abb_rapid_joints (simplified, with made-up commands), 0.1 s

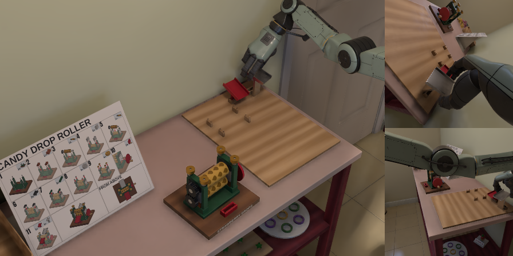R joints 21 64 31 42 -94 -118, 811 -131 113, 34 2 -94, -6 100 0, 65, tips 20 14 148, 31 98 150, 8 99 150, -14 49 80. Torso joints 631. Base. Camera -197 1321 1358, 51 -56 -66, -74 -67 0
MoveAbsJ [20.8,64.2,30.9,41.5,-93.7,-117.7], v10, fine, tool0;
g_MoveTo 65.5;
Set_thumb [19.7,13.8,148.5];
Set_index [30.7,98.0,149.7];
Set_middle [8.1,98.8,149.9];
Set_ring [-13.6,48.7,80.0];
Set_torso [630.7];
Set_base [0.0,0.0,0.0];

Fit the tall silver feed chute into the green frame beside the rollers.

g_MoveTo 54.7;
Set_thumb [19.7,19.8,148.5];
Set_index [30.7,93.0,149.7];
Set_middle [8.1,91.6,149.9];
Set_ring [-13.2,48.6,79.9];
